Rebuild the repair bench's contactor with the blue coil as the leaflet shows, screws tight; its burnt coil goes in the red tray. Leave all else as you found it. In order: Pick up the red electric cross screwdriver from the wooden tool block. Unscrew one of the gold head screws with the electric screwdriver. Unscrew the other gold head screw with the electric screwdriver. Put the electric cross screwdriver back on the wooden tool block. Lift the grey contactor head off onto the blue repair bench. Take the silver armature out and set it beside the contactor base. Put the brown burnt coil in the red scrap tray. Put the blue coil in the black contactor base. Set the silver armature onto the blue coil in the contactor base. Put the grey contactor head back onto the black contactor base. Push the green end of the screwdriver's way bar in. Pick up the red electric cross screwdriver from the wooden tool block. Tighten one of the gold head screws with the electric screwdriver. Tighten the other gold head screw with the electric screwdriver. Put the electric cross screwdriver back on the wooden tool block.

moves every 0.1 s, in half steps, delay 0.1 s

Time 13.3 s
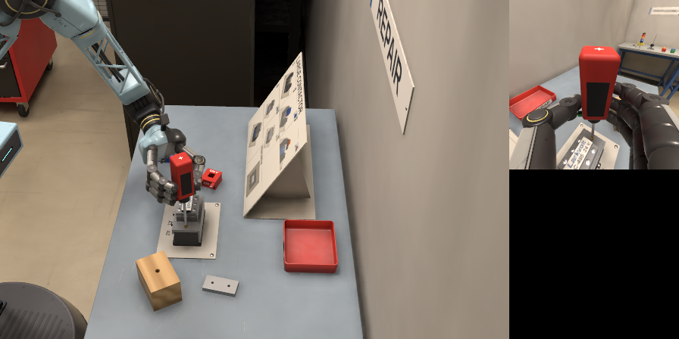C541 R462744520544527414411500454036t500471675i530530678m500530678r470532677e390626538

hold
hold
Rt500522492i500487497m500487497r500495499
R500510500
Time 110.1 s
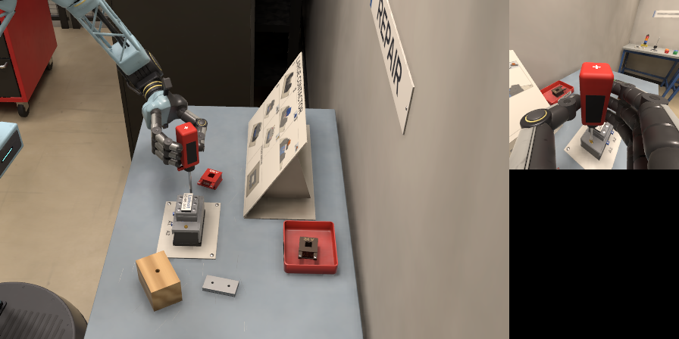C541 R462736547547526416412500452036t500469675i530528678m500528678r470528679e381623562

R497498497
R496498498
R495498497
R496498498
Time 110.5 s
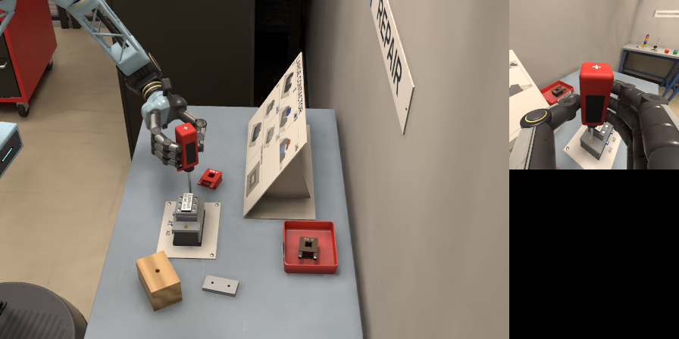C541 R462736546547527416412500452036t500469675i530528678m500528678r470528679e381622562

R496498498
R496498498
hold
hold
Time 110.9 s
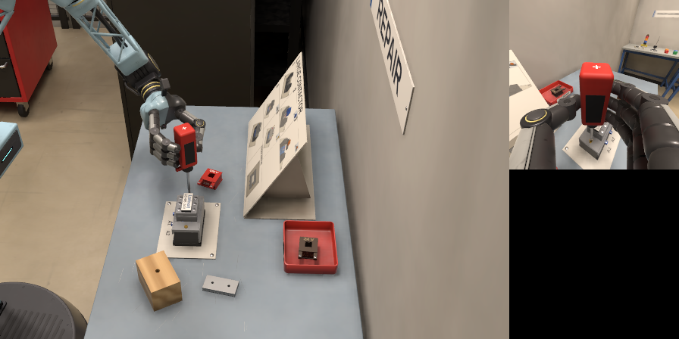C541 R461736546547527416412500452036t500469675i530528678m500528678r470528679e380622561

hold
R498498501
hold
R497498500
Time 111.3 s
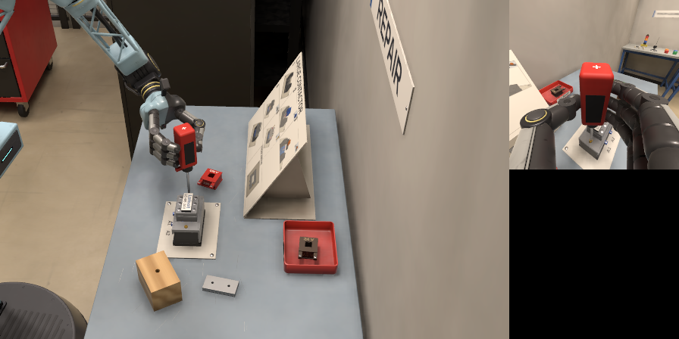C541 R461736546547527416412500452036t500469675i530528678m500528678r470528679e380622561

R497498500
hold
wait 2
R503498500
R506496501
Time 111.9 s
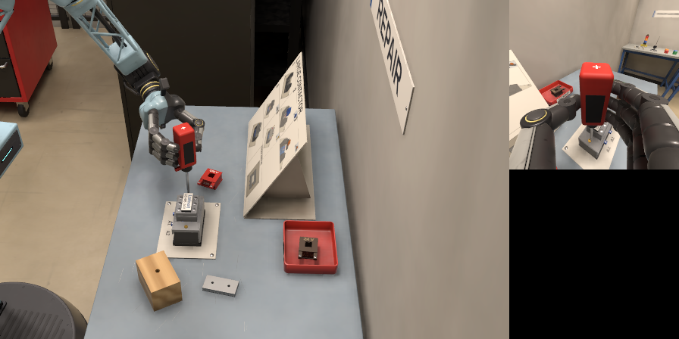C541 R460736546547527416412500452036t500469675i530528678m500528678r470528679e380622561

R504500499
R502504499
hold
R498502501
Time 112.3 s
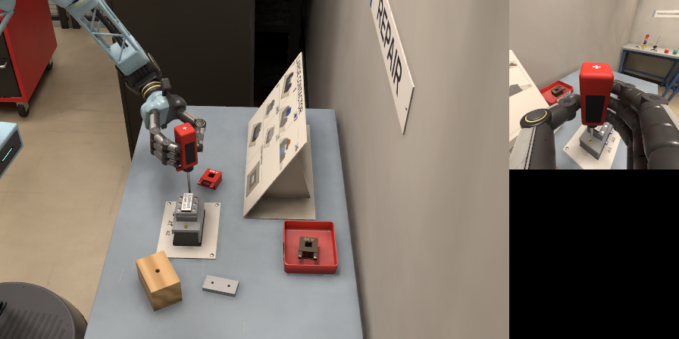C541 R461736546546527416412500452036t500469675i530528678m500528678r470528679e381622562

hold
hold
R500502500
R499506498
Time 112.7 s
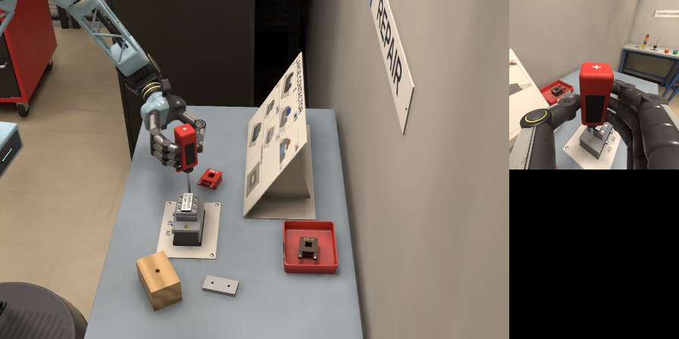C541 R461737546547527416412500452036t500469675i530528678m500528678r470528679e381623562

R499510498
R499512498
R500512500498500501500
hold
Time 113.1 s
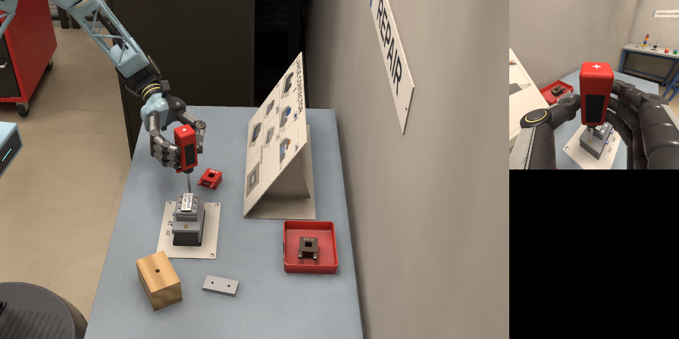C541 R461737546547526415412501452036t500469675i530528678m500528678r470528678e382623562

hold
Rt500522493i500488497m500488497r500486496
hold
hold
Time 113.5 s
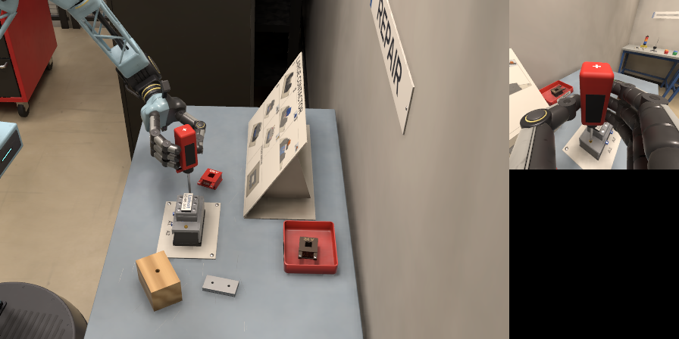C541 R461737546547525415412500452036t500469675i530528678m500528678r470528678e382624563

R499512498
hold
hold
hold
